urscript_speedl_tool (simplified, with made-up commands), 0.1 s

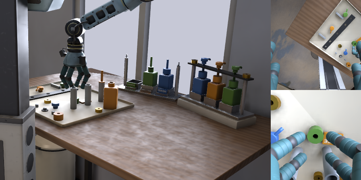R -210 403 1413, 0 100 0, 68 0 73, 29, tips 19 -23 131, 19 23 131, -19 22 131, -19 -22 131. L -473 25 1593, 0 100 0, 100 0 -9, 112, tips 19 66 131, 19 -66 131, -19 -66 131, -19 66 131. Base. Camera 478, 2 28 96, 100 -6 0

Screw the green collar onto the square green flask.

right: speedl(in_tool([0.002, 0.001, 0.096, 0.00, 0.00, 0.00]), a=5)
right: rq_move(189)
right: set_thumb([0.000, 0.000, 0.000])
right: set_index([0.000, 0.000, 0.000])
right: set_middle([0.000, 0.000, 0.000])
right: set_ring([0.000, 0.000, 0.000])
left: speedl(in_tool([0.000, 0.000, 0.000, 0.00, 0.00, 0.00]), a=5)
left: rq_move(0)
left: set_thumb([0.000, 0.000, 0.000])
left: set_index([0.000, 0.000, 0.000])
left: set_middle([0.000, 0.000, 0.000])
left: set_ring([0.000, 0.000, 0.000])
set_base([0.000, 0.000, 0.00])
